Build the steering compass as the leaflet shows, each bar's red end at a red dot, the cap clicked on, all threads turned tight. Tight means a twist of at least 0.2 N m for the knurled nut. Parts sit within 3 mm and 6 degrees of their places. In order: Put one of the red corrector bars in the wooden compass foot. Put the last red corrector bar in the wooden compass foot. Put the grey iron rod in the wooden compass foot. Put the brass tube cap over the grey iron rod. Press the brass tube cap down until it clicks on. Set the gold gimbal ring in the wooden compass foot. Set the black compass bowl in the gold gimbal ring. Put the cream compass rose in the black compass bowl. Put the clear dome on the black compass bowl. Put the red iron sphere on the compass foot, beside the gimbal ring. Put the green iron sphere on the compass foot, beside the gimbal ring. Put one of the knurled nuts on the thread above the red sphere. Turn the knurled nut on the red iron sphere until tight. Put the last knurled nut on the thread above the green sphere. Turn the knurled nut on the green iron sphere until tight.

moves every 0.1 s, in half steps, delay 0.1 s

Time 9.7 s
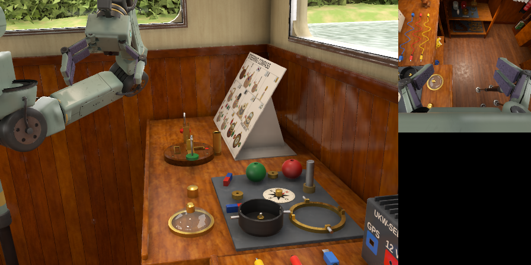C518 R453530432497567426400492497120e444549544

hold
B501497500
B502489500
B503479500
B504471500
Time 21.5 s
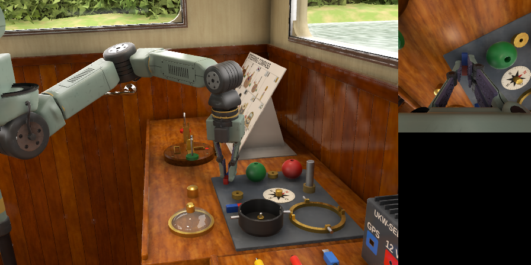C518 R514599477503600507595499468011e443535531

R500408502500504502500
R497400506500510500500
R489408517500528500500
R479420532500548500500e468490517
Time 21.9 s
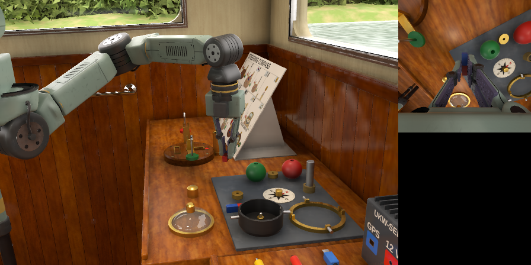C518 R514585477502600506594500466011e441528529

R473448540500560500500
R472472542500562502500
R472486542502564502500
R472494544500564500500
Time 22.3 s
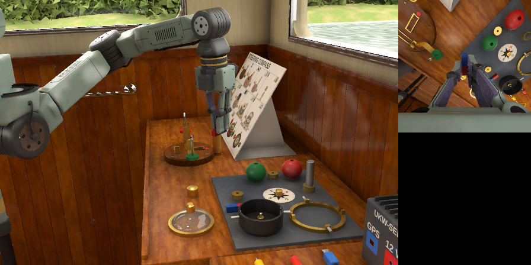C518 R509570485505600505574499432011e434528534

R472496544500566500500
R470498544500566500500
R473498540500564500500
R472498542500564502500e462518525
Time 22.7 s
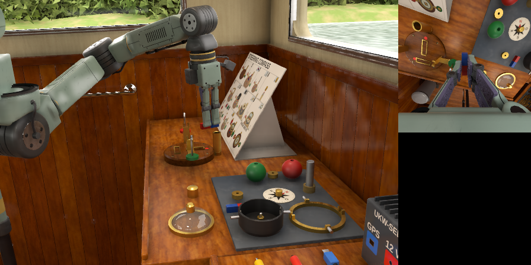C518 R503569493507600502541499409011e427534541

R472498542500564502500e456504520
R472498542502566500500e458504519
R473498540500566500500e454498516
R472498542500566500500e459504515
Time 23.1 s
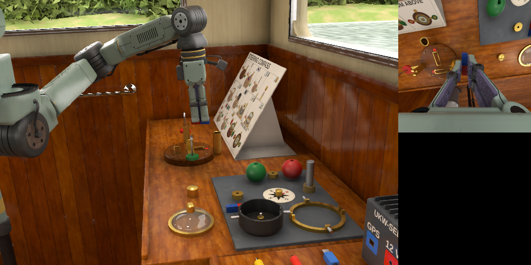C518 R497568502507600499490500400011e418536546

R470498544500564500500e457500512
R470498544500564500500e461502511
R472496542500564502500e459490507
R472498542500564502500e461494507
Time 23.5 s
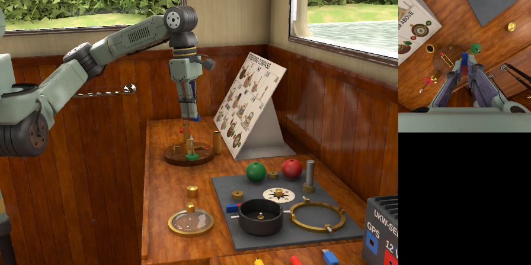C518 R491568511506600496447500415011e409537548

R473502540500564500500e465506509
R470506542500566500500e463502507
R470516544500566500500e463506507
R470528542500564500500e459500505
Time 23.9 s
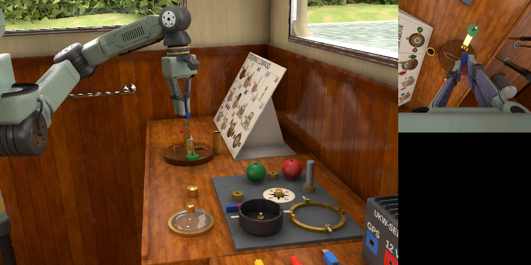C518 R486568518504600494418499443011e401537550

R475556534500556500500e465524511
R482580529500546500500e469524509
R491588517500526502500e475514506
R496576506e484512505
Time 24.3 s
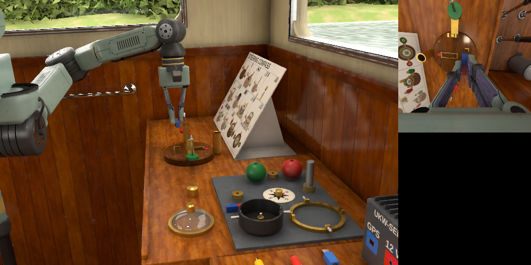C518 R480576526501600493402499482011e394540551

R498550500e492514505
R500528500
hold
hold
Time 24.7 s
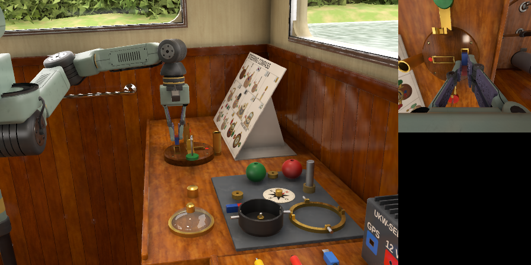C518 R479590527499600492401498489011e392542552

hold
hold
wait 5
R500500500500500498500
R498504498
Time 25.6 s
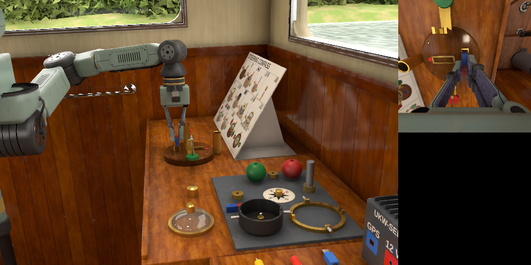C518 R479591527499600493401498489011e392542552

R496506498502500498500
R498508498
R500510500
R500512500
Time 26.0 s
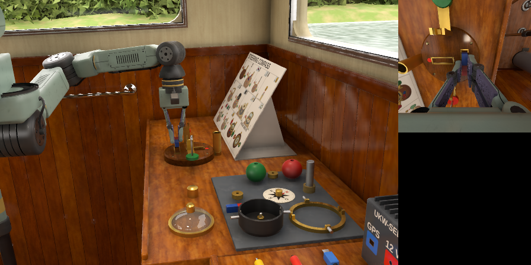C518 R479592527501600494401500489011e391543552

R500512500
R500510500
R500510500
R500510500
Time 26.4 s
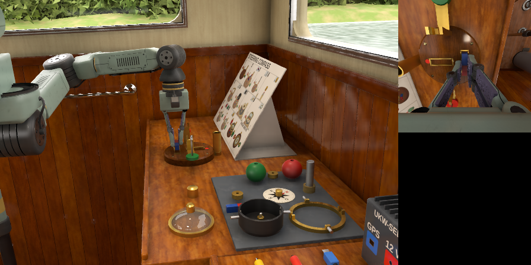C518 R479594527500600494401500489011e391544553

R500510500
R500512500
R500512500
hold
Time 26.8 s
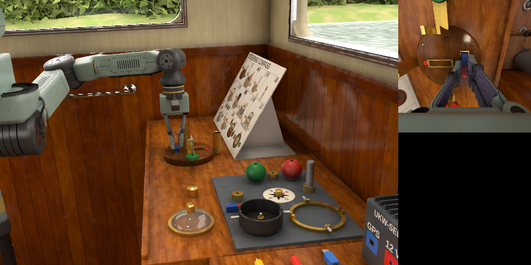C518 R479596527501600494401500489011e391545553

hold
R500502500500500500510
hold
hold
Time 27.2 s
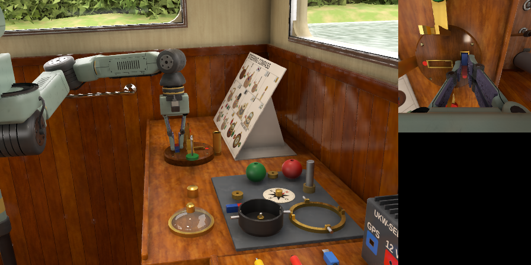C518 R479597527501600493401500489015e391546553

hold
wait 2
R500492500500500500506
R500478500
R500454500
